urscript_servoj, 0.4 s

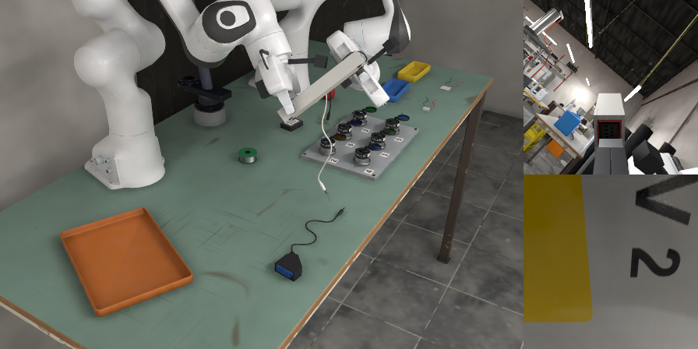R joints 9 -23 0 160 -64 16 39, 487 -271 1138, 60 -16 -78, 33 -84 43, 60. L joints 25 20 10 128 148 86 61, 540 -100 1190, 33 -84 42, -76 3 65, 20. Camera 1097 -1202 1659, -51 68 -53, 80 60 0
servoj([0.1518, -0.4044, -0.0046, 2.7943, -1.1240, 0.2781, 0.6779]) # right
rq_move(64) # right
servoj([0.4293, 0.3559, 0.1825, 2.2348, 2.5748, 1.5035, 1.0600]) # left
rq_move(192) # left

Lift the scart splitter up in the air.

servoj([0.1512, -0.4065, -0.0052, 2.7954, -1.1248, 0.2752, 0.6794]) # right
rq_move(96) # right
servoj([0.4331, 0.3612, 0.1862, 2.2158, 2.5794, 1.4892, 1.0627]) # left
rq_move(255) # left
